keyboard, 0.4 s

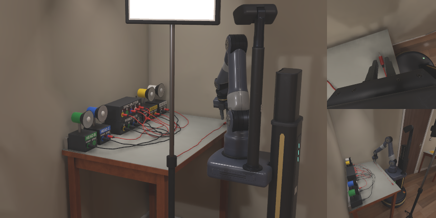R 350 722 2641, 14 95 28, 89 0 -46, 22. Base. Camera 1563, 0 25 97, 100 0 0

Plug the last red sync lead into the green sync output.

> a2 f22 w1 k1 x3
